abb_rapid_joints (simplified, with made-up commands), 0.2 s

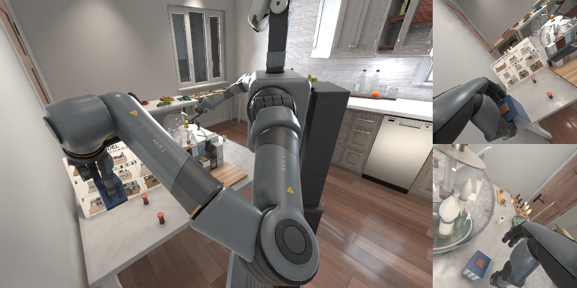R joints 32 83 -67 61 -30 36 106, 559 -535 1012, 1 0 -100, 92 38 1, 66, tips 17 5 124, 27 88 125, 6 89 125, -13 41 67. L joints -6 66 29 126 87 -84 -9, 462 381 1245, 2 1 -100, -83 56 -1, 44, tips 17 -15 124, 26 -76 124, 6 -76 125, -14 -43 56. Torso joints 834. Base. Camera 114 673 1524, 19 -87 -45, -98 -19 -5
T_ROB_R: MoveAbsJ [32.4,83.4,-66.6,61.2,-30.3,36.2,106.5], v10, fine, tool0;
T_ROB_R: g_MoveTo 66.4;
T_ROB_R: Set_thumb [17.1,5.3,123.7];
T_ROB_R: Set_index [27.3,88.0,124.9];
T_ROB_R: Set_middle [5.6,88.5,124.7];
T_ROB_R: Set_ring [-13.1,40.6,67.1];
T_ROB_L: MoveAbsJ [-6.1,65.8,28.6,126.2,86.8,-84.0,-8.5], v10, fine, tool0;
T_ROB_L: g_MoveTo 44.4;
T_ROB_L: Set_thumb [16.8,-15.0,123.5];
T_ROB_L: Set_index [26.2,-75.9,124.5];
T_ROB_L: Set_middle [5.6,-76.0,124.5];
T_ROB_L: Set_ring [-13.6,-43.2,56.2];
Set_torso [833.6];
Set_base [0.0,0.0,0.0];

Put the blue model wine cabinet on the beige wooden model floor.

T_ROB_R: MoveAbsJ [31.1,80.2,-66.3,58.4,-29.4,35.4,103.9], v150, fine, tool0;
T_ROB_R: g_MoveTo 66.6;
T_ROB_R: Set_thumb [17.0,5.3,123.7];
T_ROB_R: Set_index [27.2,87.8,124.9];
T_ROB_R: Set_middle [5.6,89.0,124.7];
T_ROB_R: Set_ring [-13.2,40.6,67.2];
T_ROB_L: g_MoveTo 29.6;
T_ROB_L: Set_thumb [18.9,-36.8,119.4];
T_ROB_L: Set_index [26.2,-64.9,122.5];
T_ROB_L: Set_middle [5.6,-65.9,122.3];
T_ROB_L: Set_ring [-13.4,-42.8,56.5];
